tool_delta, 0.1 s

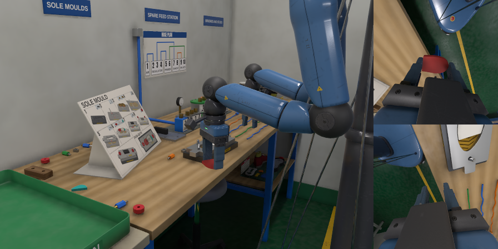R 277 363 1325, -1 100 1, -75 -1 66, 38. L 83 368 910, 0 100 1, 40 1 -91, 61. Base. Camera 477, 0 27 96, 100 -1 0

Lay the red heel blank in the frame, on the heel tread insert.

R499502501500500500500 L500498500500500500492 B519494464
